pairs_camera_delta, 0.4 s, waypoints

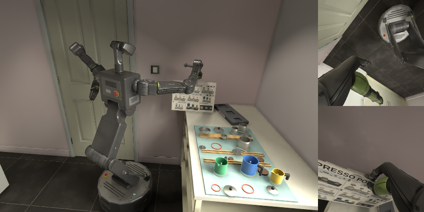R 331 -215 1700, -2 90 43, 32 -40 86, 0, tips 15 44 123, 23 55 125, 6 59 124, -10 43 56, -22 41 51. L -603 -104 1675, -22 66 -72, 10 -72 -69, 96, tips 15 12 123, 21 -106 124, 4 -106 125, -13 -107 122, -28 -104 102. Base. Camera 785, 2 -91 -42

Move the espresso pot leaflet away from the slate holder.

R: position x=+3 y=-5 z=+42 rotation rx=+0.2 ry=+0.1 rz=-0.1 thumb thumb_x=+4 thumb_y=+17 thumb_z=-8 index index_x=-2 index_y=-11 index_z=-5 middle middle_x=-1 middle_y=-6 middle_z=-3 ring ring_x=+0 ring_y=-1 ring_z=+0 little little_x=+1 little_y=+0 little_z=+0 | L: position x=+0 y=+0 z=+1 | base forward=+0 left=+0 turn_left=+0.0
